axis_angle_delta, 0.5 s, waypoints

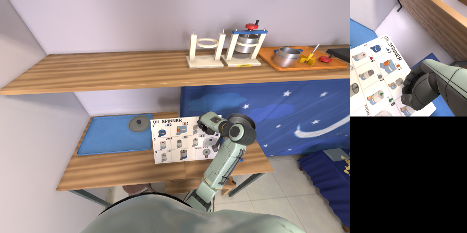R 398 -403 1055, 30 -18 -94, 96 6 29, 24, tips 20 33 148, 31 75 150, 8 77 150, -14 51 67. Base. Head -30 47. Camera 99 -40 1628, 59 -34 -73, -50 -86 0

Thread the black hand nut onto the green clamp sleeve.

position: -3.9 -11.9 1.7; rotation: -0.14 0.63 -0.76 3.7; gripper: 0.9; thumb: 0.1 1.3 -0.3; index: -0.1 -0.7 -0.2; middle: 0.0 -0.5 -0.3; ring: 0.0 0.0 0.0
